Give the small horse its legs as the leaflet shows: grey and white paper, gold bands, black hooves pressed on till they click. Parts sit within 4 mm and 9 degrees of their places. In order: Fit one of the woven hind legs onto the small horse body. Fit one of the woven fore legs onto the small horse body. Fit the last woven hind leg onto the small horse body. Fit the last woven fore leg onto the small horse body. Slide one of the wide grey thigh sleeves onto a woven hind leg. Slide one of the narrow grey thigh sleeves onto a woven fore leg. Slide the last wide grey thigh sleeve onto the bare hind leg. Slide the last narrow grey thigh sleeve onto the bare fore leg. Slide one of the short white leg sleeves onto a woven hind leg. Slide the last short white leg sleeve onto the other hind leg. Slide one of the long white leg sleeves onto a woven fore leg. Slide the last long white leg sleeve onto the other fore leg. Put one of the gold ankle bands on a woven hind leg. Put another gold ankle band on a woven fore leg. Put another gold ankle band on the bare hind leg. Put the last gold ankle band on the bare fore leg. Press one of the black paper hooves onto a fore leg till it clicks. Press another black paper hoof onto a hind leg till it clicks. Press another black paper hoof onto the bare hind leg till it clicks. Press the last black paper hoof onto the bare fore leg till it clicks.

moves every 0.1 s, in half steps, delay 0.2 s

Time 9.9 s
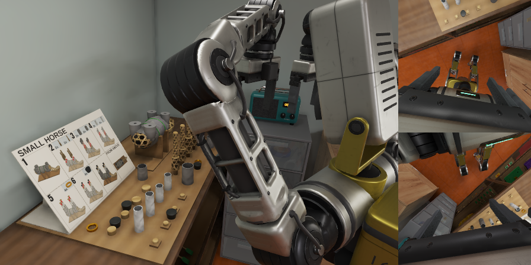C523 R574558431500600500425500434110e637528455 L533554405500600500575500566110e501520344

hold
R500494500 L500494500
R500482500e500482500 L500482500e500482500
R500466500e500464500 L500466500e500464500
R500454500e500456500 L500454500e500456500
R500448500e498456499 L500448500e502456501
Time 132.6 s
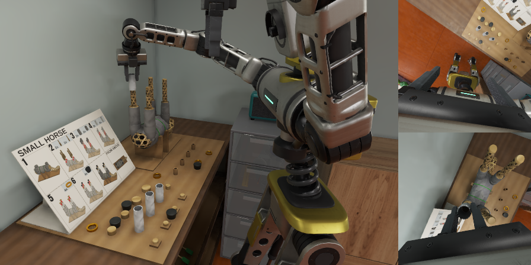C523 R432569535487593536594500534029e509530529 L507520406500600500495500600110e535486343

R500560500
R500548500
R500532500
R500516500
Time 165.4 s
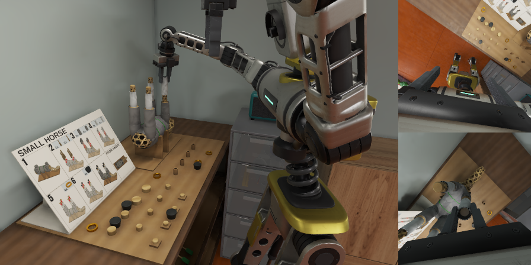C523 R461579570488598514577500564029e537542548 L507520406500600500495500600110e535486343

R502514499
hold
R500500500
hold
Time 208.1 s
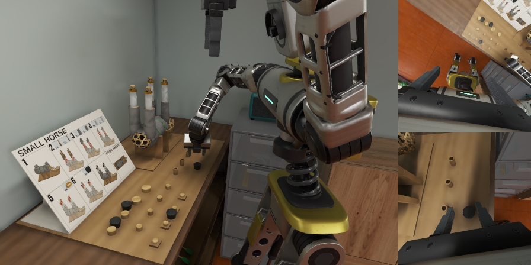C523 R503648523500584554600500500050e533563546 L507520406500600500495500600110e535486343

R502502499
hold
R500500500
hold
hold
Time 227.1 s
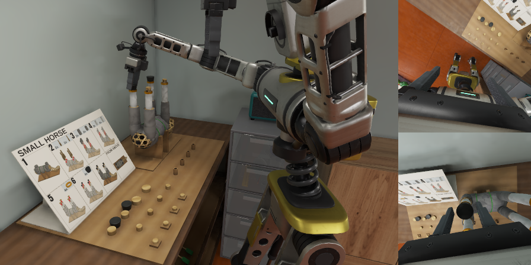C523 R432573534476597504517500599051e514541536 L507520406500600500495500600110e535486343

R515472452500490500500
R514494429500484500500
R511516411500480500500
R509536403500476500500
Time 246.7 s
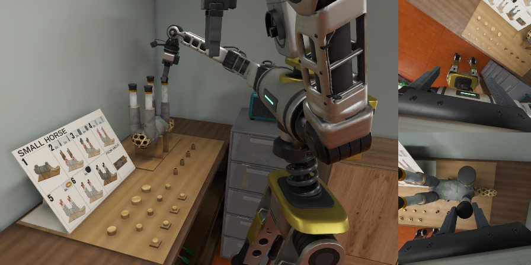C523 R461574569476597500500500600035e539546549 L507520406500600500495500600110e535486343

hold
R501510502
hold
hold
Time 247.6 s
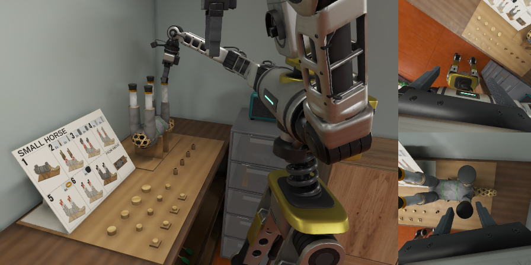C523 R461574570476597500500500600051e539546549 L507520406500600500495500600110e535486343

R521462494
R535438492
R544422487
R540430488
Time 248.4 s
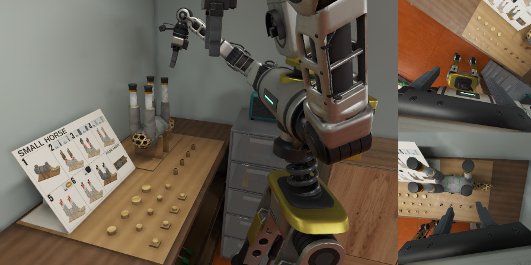C523 R472554566476597500500500600051e542543550 L507520406500600500495500600110e535486343

R517472495e515474500
R511482497e508484500
Re506492500
hold
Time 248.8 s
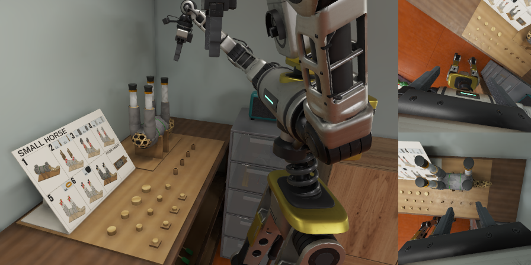C523 R477547565476597500500500600051e544539550 L507520406500600500495500600110e535486343

hold
hold
hold
hold
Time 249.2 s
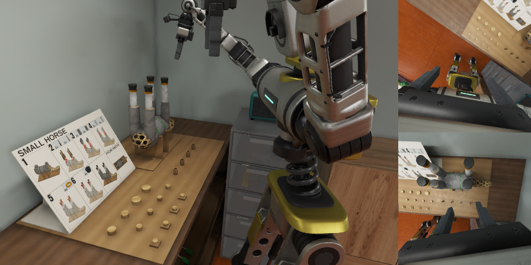C523 R477547565476597500500500600051e545538550 L507520406500600500495500600110e535486343

hold
hold
hold
hold
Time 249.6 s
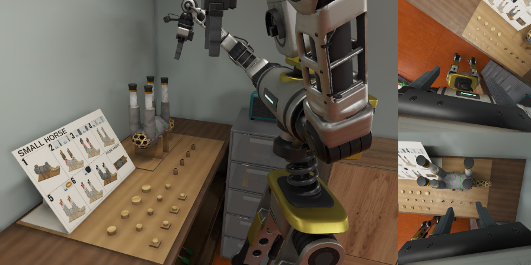C523 R477547565476597500500500600051e545538550 L507520406500600500495500600110e535486342

hold
hold
hold
hold
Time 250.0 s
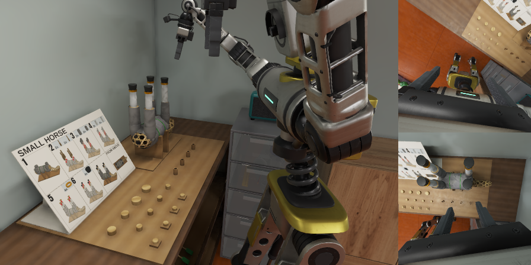C523 R477547565476597500500500600051e545538550 L507520406500600500495500600110e535486342

done
